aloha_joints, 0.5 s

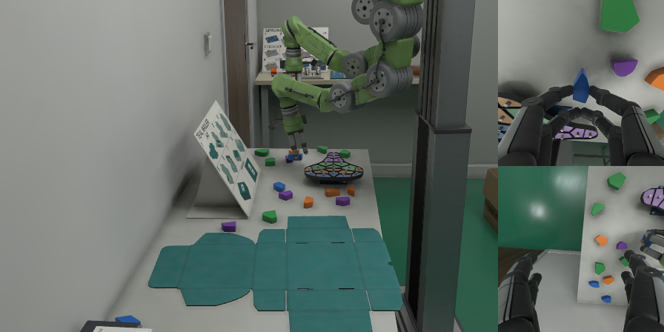R joints 38 -40 92 66 106 164 -22, 343 -404 221, 0 0 -100, 0 100 0, 126, tips 18 -74 147, 18 74 147, -18 74 147, -18 -74 147. L joints -50 5 46 42 145 127 -84, 331 -170 59, -23 0 -97, 0 -100 0, 19, tips 18 17 146, 18 -18 146, -18 -6 143, -18 6 143. Torso joints 759. Base. Camera 440 1956 769, 4 -94 -34, -100 -3 -3
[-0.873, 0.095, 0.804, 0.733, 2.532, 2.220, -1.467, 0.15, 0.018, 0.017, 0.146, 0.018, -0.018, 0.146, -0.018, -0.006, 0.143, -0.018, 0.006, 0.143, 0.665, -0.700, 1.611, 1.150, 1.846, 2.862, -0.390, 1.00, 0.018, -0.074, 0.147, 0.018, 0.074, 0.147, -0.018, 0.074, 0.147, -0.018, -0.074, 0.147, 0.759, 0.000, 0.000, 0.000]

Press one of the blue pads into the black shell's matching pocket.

[-0.863, 0.051, 0.861, 0.810, 2.509, 2.302, -1.267, 0.03, 0.018, 0.003, 0.141, 0.018, 0.003, 0.138, -0.018, 0.001, 0.139, -0.018, -0.001, 0.139, 0.665, -0.698, 1.610, 1.149, 1.846, 2.862, -0.390, 1.00, 0.018, -0.074, 0.147, 0.018, 0.074, 0.147, -0.018, 0.074, 0.147, -0.018, -0.074, 0.147, 0.759, 0.000, 0.000, 0.000]
